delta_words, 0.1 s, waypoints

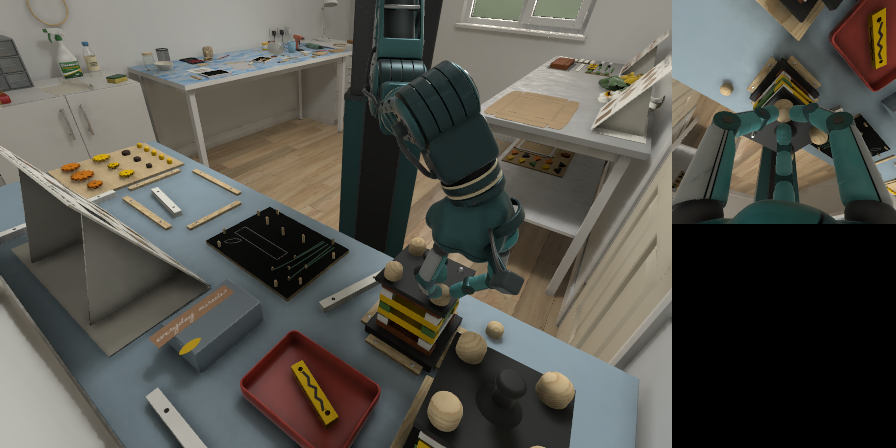R 158 335 334, -2 99 12, -89 -7 44, 15, tips 0 -16 152, 14 8 151, -14 8 152. Base. Camera 501, 2 58 81, 100 -3 0

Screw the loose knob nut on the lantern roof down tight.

R ccw 28 tipright 4 open 3t500500500i501500501m499500501 B500500501
